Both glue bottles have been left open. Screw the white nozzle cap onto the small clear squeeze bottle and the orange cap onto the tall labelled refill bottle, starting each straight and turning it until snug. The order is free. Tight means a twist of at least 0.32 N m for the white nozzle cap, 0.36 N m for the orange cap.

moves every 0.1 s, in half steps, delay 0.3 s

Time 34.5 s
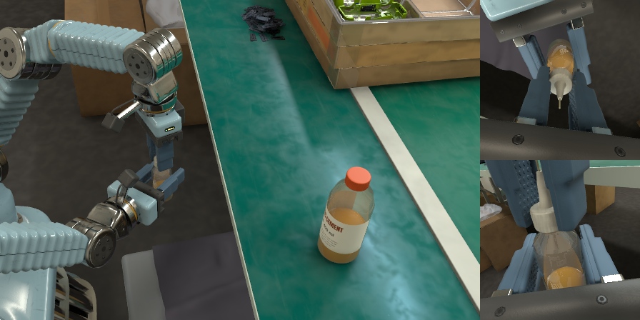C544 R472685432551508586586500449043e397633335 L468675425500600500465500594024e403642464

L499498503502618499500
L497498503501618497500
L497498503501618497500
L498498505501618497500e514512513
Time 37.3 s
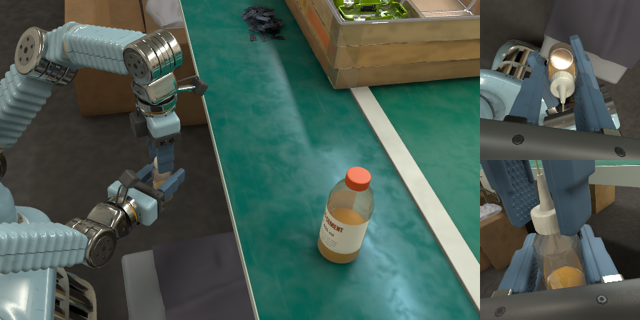C544 R472685432551509586586500449043e397633335 L468675425500600500568500427035e408646469

L498498501500384500500e495494493
L498498501500384500500
L500496500500384500500
L497496499500384500500
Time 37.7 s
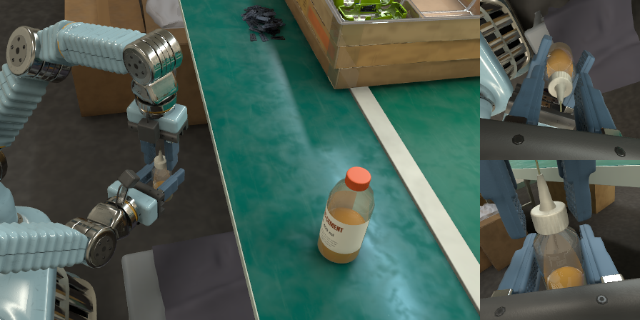C544 R472685432551509586586500449043e397633335 L468675425500600500599500485035e405644467

L497496499501384502500
L498498501501384502500
L500498500500384500500
L498498501500384500500
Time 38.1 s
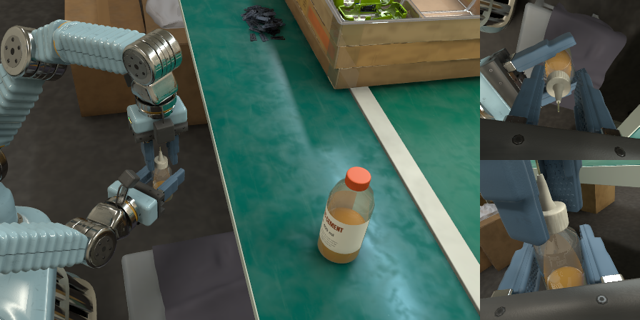C544 R472685432551509586586500449043e397633335 L468675425500600500582500558035e404643465

L498496501500384500500
L498498501500384500500
L498498501500390500500
L498498501500426500500
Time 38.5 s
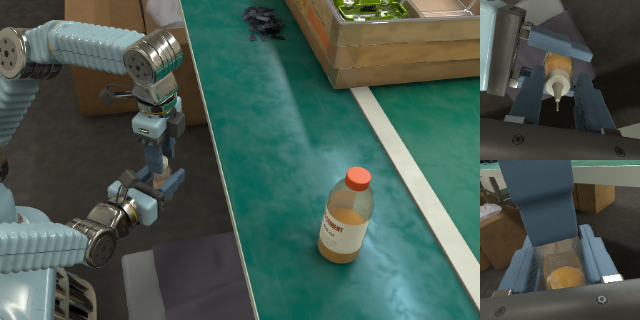C544 R472685432551509586586500449043e397633335 L468675425500600500510500600035e402641463

L497496499500466500500
hold
L498496501500500500478
L500498500
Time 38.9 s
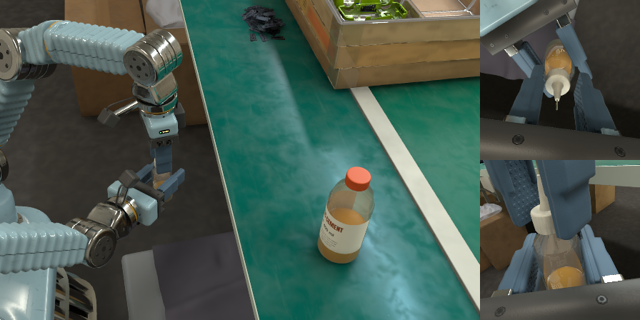C544 R472685432551509586586500449043e397633335 L468675425500600500459500591035e401640461

hold
hold
L499498503502508499500
L499498503502542499500
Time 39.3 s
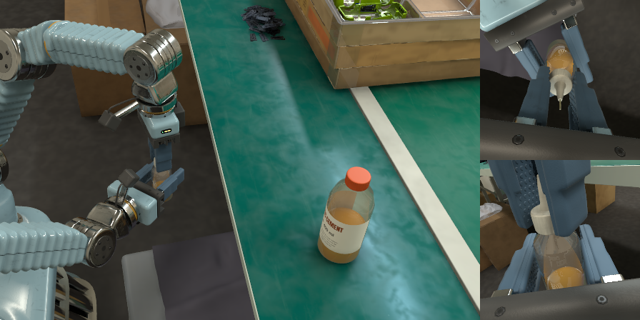C544 R472685432551509586586500449043e397633335 L468675425500600500459500591024e401640461

L497498503500582500500
L497498503500608500500
L497498503500614500500
L499498503500616500500e515510515
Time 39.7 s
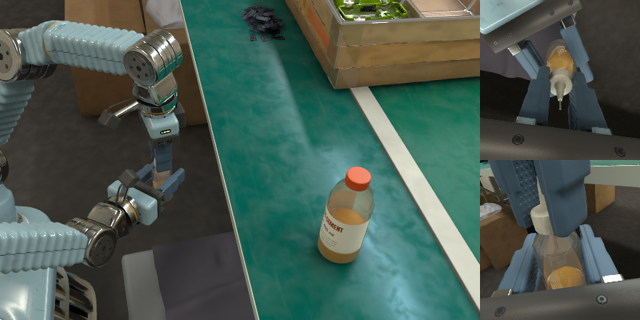C544 R472685432551509586586500449043e397633335 L468675425500600500482500598024e401641461

L499498503500616500500
L499498503502616499500
L497498503502616499500
L497498503502618499500
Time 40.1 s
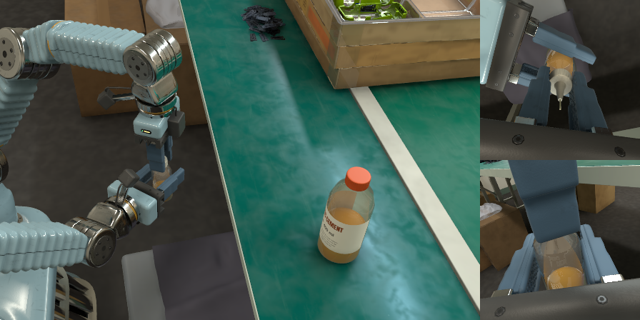C544 R472685432551509586586500449043e397633335 L468675425500600499546501589024e403642464

L498498505500616500500
L498498505502616499500
L500498504502614499500
L500498504502616499500e516514513
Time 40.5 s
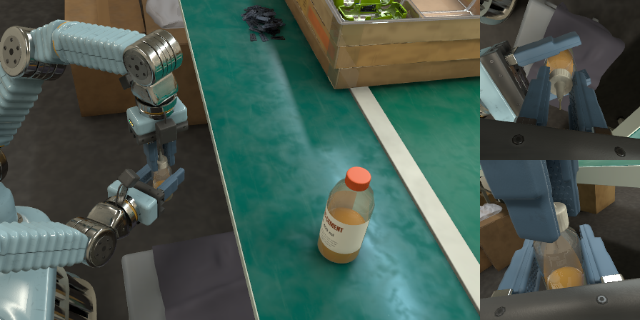C544 R472685432551509586586500449043e397633335 L468675425500600500594500533024e405643466

L500498504501616497500
L500498504501616497500
L498498505501614497500
L500498504502604499500
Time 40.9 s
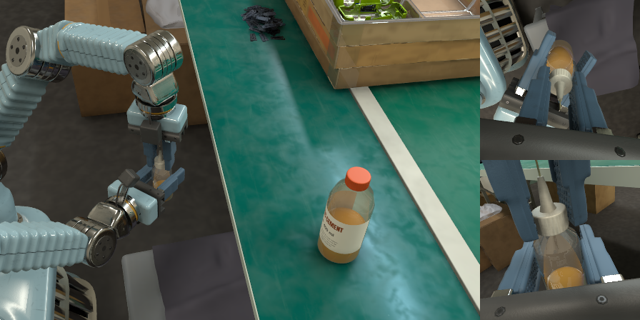C544 R472685432551509586586500449043e397633335 L468676425499600499587500451024e407645469

L500498504501594497500
L500498504501584497500
L500496504501572497500
L500496504502560499500
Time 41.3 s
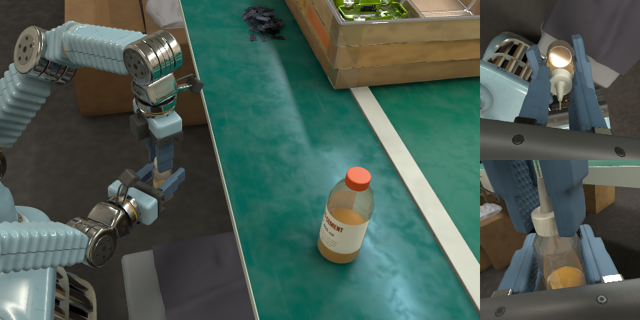C544 R472685432551509586586500449043e397633335 L468676425499600499535500406024e410647470

L500496504502550499500
L499498503501534497500
hold
R497498499
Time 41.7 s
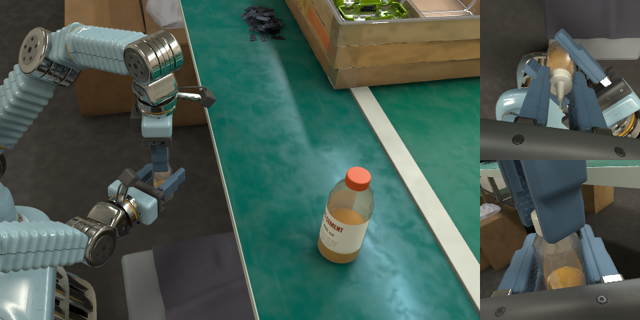C544 R472685432552509585585500448043e397633335 L468676425499600499499499400024e411649471

hold
hold
L497496503502504499519
hold
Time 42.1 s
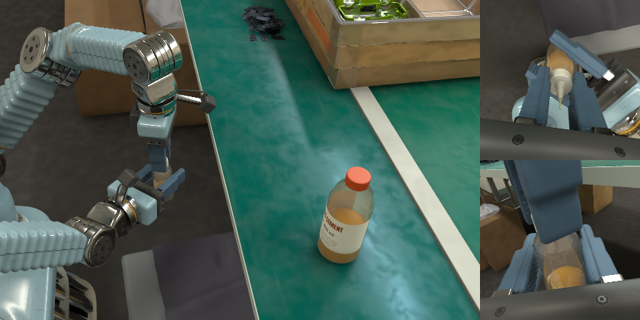C544 R472685432552509585585500448043e397633335 L468676425500600499490499401024e411649471

hold
hold
L500490500500486500500e507506495
L500476500500460500500
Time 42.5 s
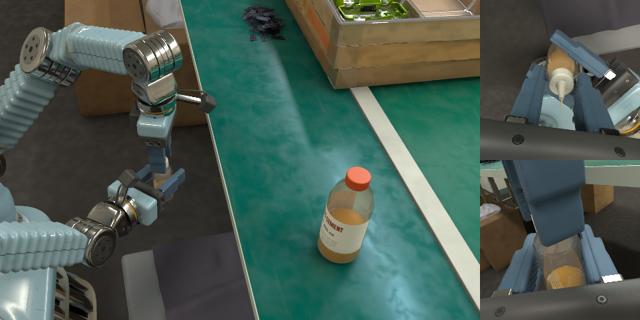C544 R472685432551509586586500449043e397633335 L468676425500600500488500401043e411648471

L500460500500426500500e497490467
L497444499500400500500e490482450
L494440507500384500500e486480452
L491446519501378502500e478478457
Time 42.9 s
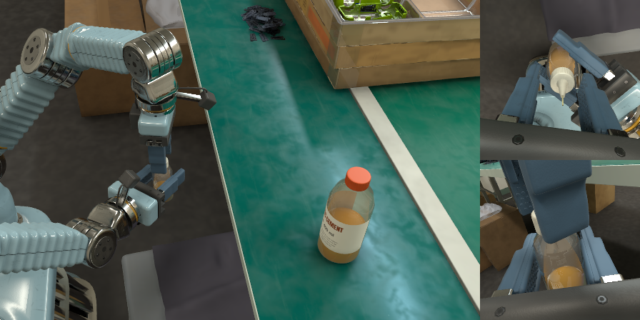C544 R472685432551509586586500449043e397633335 L468672425500600500512500401043e411648469

L482458540501376502500e463470483
L474470561502376499500
R503482501 L468482579502376499500
R513458501500502500500 L468488583502378499500
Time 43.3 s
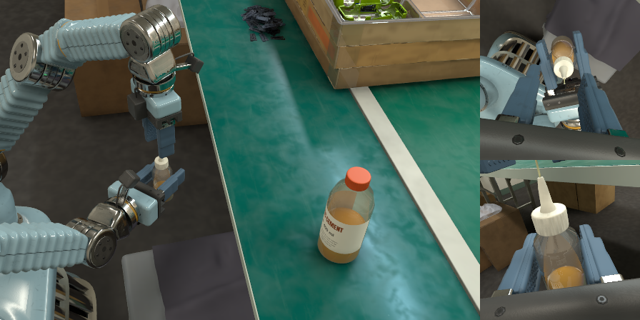C544 R472685432551509586586500449043e397633335 L467663428500600500572500430043e406644461

R524426501500504500500 L472490577500376500500
R532402499500504500500 L478492566500378500500
R538386497500506500500 L484496555501376502500
R542380497 L487500547501376502500
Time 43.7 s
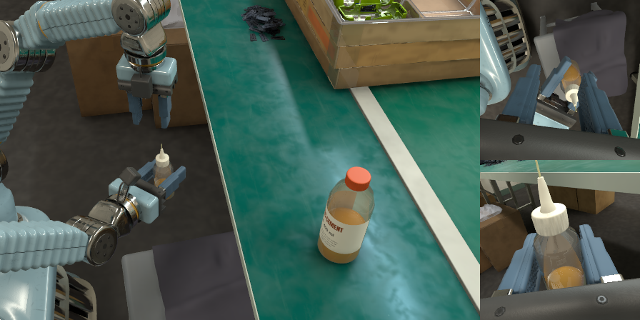C544 R475679432552509585585500448043e395633334 L461660444500600500599500515043e395638469

R545380498501506497500 L488502540500376500500
R549384497501506497500 L490500539500376500500
R561398496500508500500 L491500534501376502500
R585418495500512500500 L495498530500376504500
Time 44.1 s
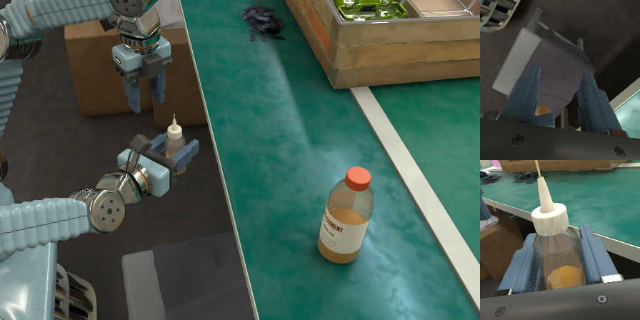C544 R483657432554509584584500446043e392632332 L459660453500600500556500583043e389636472

R607448496500514500500 L500498520497378508500
R618474496502514499500 L506496510493378509500
R624490496502512499500 L509496505492376512500
R623496494502512499500 L510496502492378512500
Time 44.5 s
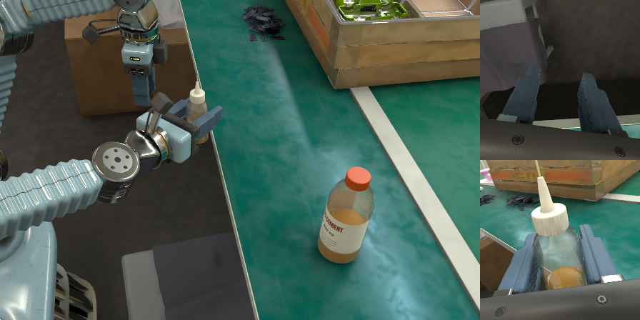C544 R495643432559509580581500441043e399633337 L458660459499600499488501599043e388636472

R624498496500514500500 L511496500488376512500
R618502498500514500500 L514496496483378507500
R597516498500512500500 L518494492474380500500
R562536498 L523494488467382494500
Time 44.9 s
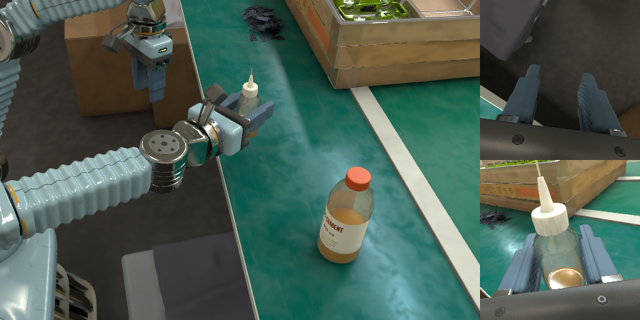C544 R519641431565509575576500435043e414637347 L460660460495599491420502559043e391637471

R530552498 L526492489461382490500
R511560500e525518481 L528492488460382487500
R504560500e522516480 L537492489456388477500
R500554500e518514481 L546490485450396464500
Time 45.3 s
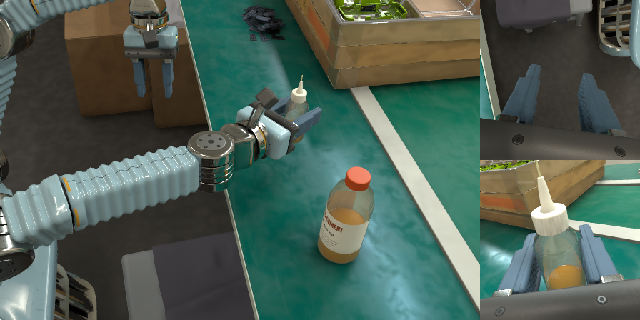C544 R536647431570509571571500430043e424642352 L465660458513595472404505474043e383635475

R500544500 L549488484453412455500
R500526500 L544488486461434454500
L530488489476458463500
L515492494488480477500
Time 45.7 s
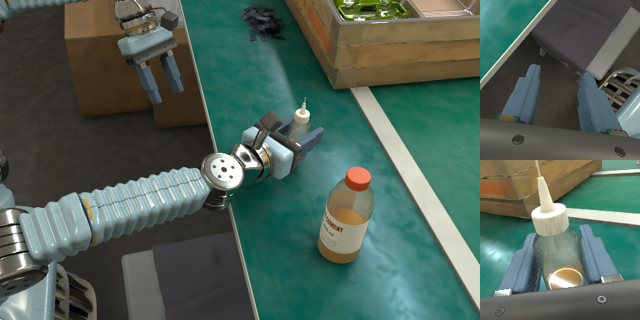C544 R537657431570509571571500430043e427644348 L473659456552579466443502418043e365632481

L503494497
hold
hold
hold
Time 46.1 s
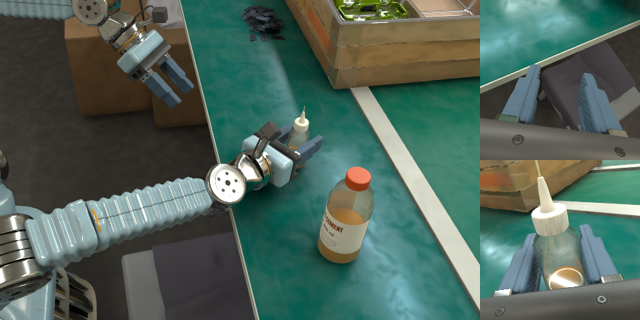C544 R537659431570509571571500430043e428645348 L477658455570565469460500408043e358633483

hold
L499498498
hold
hold
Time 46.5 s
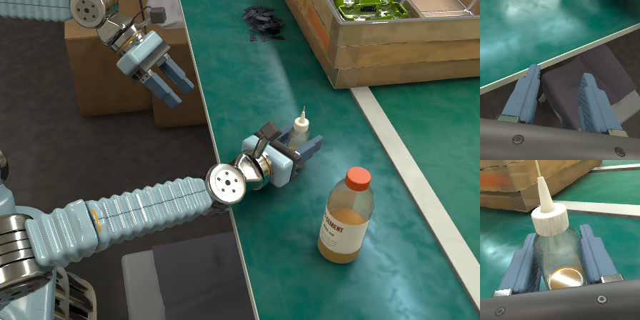C544 R537659431570509571571500430043e428645348 L477658454570564469460500408043e358633483

R498500501500500500523
hold
hold
hold
R486492488
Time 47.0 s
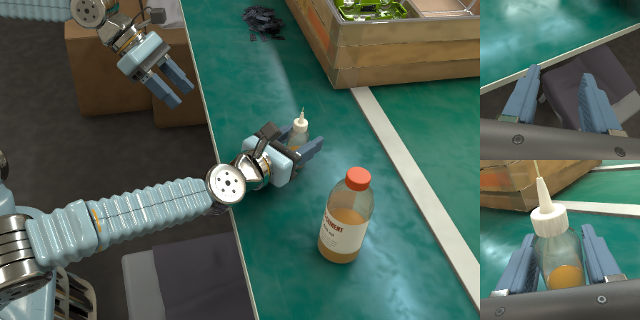C544 R537659431570509571571500430061e428645348 L477658454570564469460500408043e358633483

R468488470
R448482448
R430478432
R421474420
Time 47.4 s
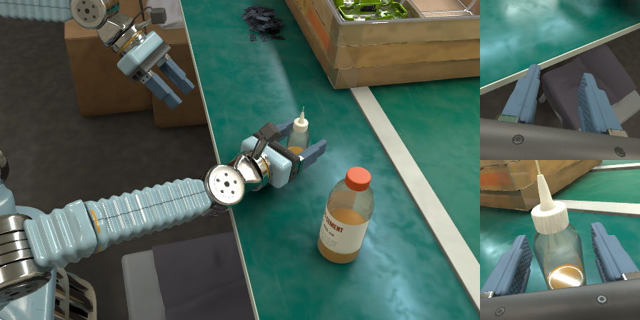C544 R535658429570509571571500430066e425643346 L477658454570564469460500408043e358633483

R416464418
R426462427500500500500
R439462443
R463474463
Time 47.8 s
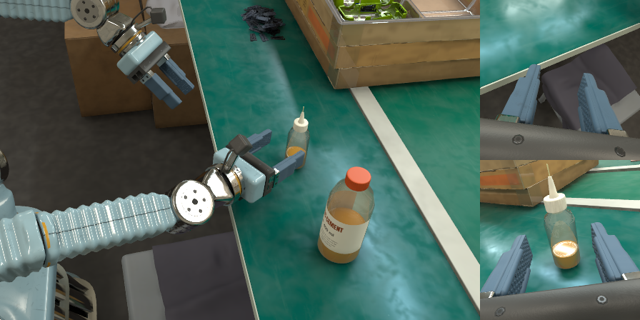C544 R519653413570509571571500430066e410637336 L477658454570564469460500408043e358633483

R481486482
R493494494
R497496499
hold
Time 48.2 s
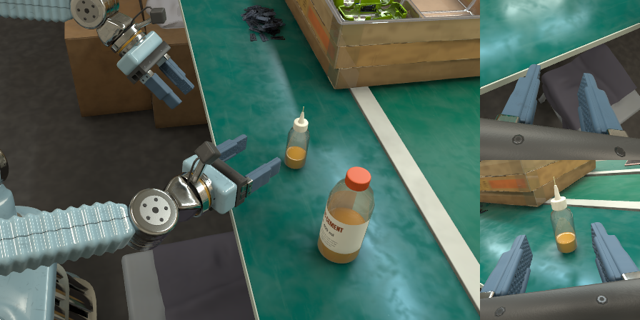C544 R513649407570509571571500430066e399634332 L477658454570564469460500408043e358633483

hold
hold
hold
hold
